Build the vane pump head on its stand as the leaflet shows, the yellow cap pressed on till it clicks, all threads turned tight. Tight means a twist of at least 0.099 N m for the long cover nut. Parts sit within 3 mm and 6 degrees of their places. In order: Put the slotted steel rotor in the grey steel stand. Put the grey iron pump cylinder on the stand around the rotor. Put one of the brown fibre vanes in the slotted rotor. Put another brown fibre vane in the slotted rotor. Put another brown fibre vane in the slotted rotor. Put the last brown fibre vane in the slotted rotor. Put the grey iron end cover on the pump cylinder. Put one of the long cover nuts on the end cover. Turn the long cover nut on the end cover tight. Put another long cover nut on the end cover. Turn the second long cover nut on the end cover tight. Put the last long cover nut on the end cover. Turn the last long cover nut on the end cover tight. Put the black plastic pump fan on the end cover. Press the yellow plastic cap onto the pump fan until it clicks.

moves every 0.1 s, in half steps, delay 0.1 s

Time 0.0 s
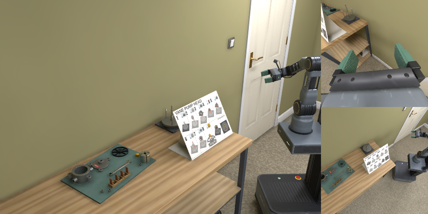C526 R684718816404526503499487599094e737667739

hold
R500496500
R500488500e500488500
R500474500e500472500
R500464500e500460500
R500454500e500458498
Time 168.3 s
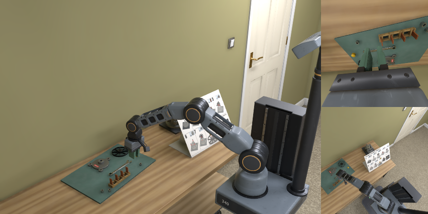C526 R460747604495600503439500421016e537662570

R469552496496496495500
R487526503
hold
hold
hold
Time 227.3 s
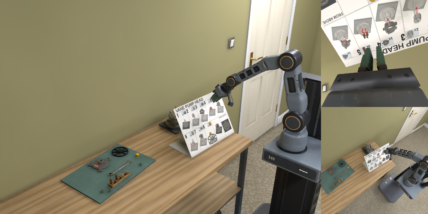C526 R576712703452579538424484437013e658628640

B555501508
B559501507
B564501506
B567501505
B570502505
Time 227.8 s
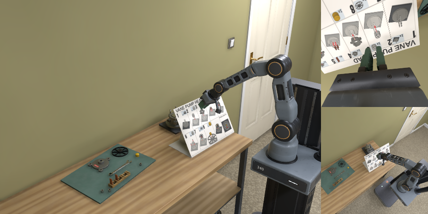C526 R554712679452579538425484436013e637628618

B571502504
B572502501
B572501499
B571501499
B570501499
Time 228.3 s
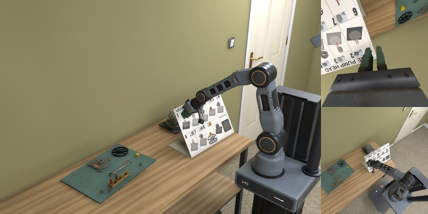C526 R527712650451579538425484436013e611628590

B568501498
B564501497
B560501497
B555501497
B550501497
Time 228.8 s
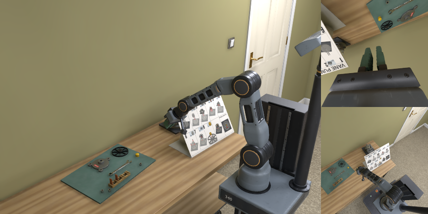C526 R503712625451579537425485436013e586628563

B544501498
B537501498
B530501497
B523501497
B516501497
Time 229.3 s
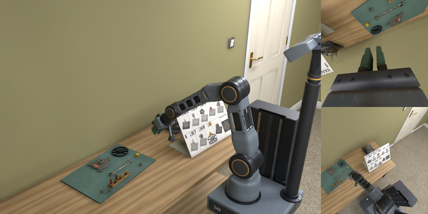C526 R489712610452579538425485436013e571628547

B508501499
hold
hold
hold
hold
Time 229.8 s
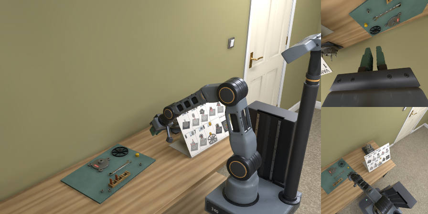C526 R487712608452579538425484436013e568628544

hold
hold
hold
hold
hold
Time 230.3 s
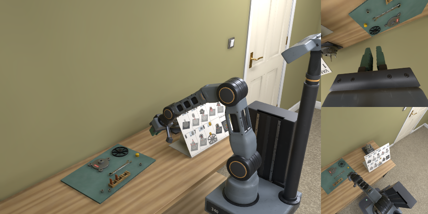C526 R487712608452579538425484436013e568628544

R499486498 B500500500
R493474498499498498500
R479482493497496492500
R463504486493494488503
R441538477488492481500
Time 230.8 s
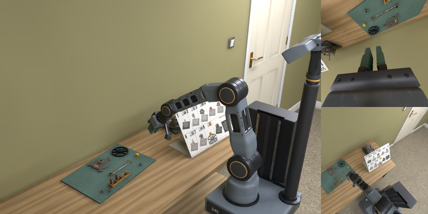C526 R484709607454581535426486435013e568628544

R426564471486488476500
R417580469485486471500
R414584468484486470500
R414584466482486471500
R414582466483486472500
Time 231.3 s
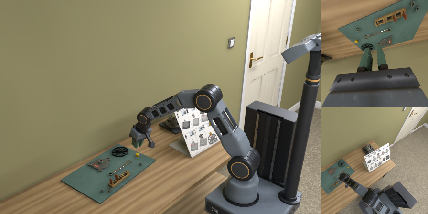C526 R464727599473594519431495428016e546639553

R416582467483486472500
R417582469483486472500
R423580474486488476500
R434572481488490481500
R456558489493494491500
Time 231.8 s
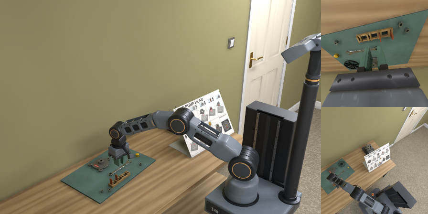C526 R442749591497600502439500420016e520668559

R476544499498498497500
R490522503
hold
hold
hold
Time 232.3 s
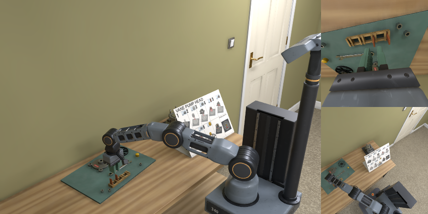C526 R437757590500600500441500419016e513685560

hold
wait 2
R497516500
R497530500
R499536498
R500530500
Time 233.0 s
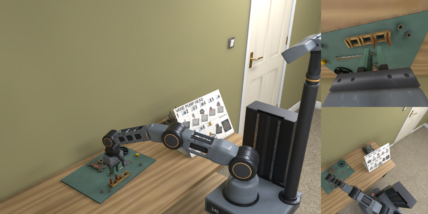C526 R437760590500600500441500419016e513688560

R500518500
hold
R500500500
R500500500500500500484
hold
hold
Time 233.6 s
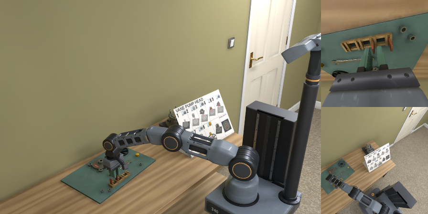C526 R437764590500600500441500419016e512690560

hold
hold
hold
hold
hold
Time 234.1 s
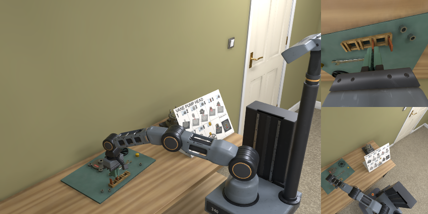C526 R437764590500600500441500419003e512690560

R500478500
R501452502
R505422503501500502500
R510402510502502503500
R520390525505508509500
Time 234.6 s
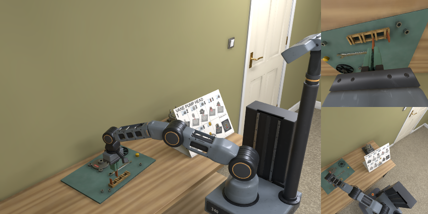C526 R437752591499600501441500420003e514684560

R532392541507512515500
R543394558510516520500
R549398566513520523500
R552400569514522524500
R555400569514522524500
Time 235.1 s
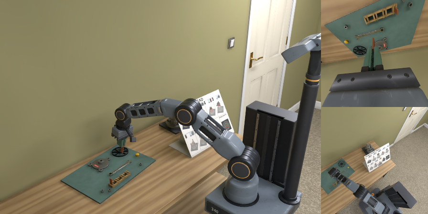C526 R447724605483598511430496429003e527658560

R555400569514520524500
R553400570515520526500
R553400570515522526500
R555400569514522524500
R553404568513520523500
